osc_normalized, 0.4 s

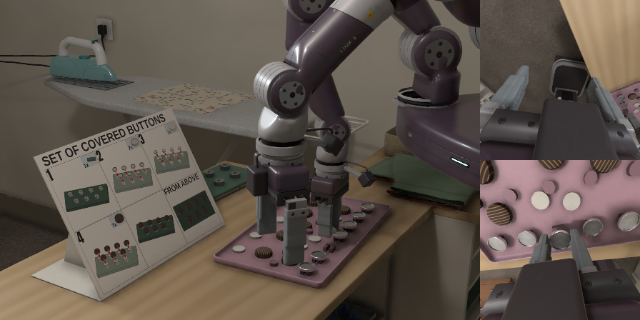R 249 -229 837, 0 0 -100, -74 -67 0, 33. L 535 192 1039, 0 0 -100, 0 -100 0, 94. Base. Camera 910 1104 1503, -31 -89 -33, -95 33 0

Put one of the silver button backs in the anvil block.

[0.073, -0.440, 0.242, 0.012, -0.002, -0.047, 0.46, 0.000, -0.001, 0.000, 0.000, 0.000, 0.000, -1.00, 0.000, 0.000, 0.000]
